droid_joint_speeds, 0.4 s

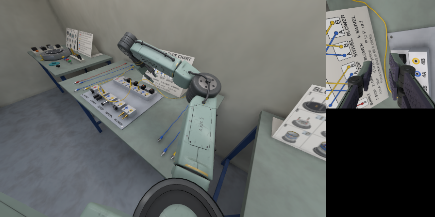R joints 7 105 -78 81 69 -104 11, 815 278 1023, 52 -17 -84, -69 49 -53, 26. Torso joints 621. Base. Camera 234 25 1354, 69 21 -69, 30 -95 0

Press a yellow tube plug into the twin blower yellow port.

[0.48, 0.02, 0.15, -0.14, 0.47, 0.03, 1.40, 0.78, -0.001, 0.000, 0.000, 0.000]
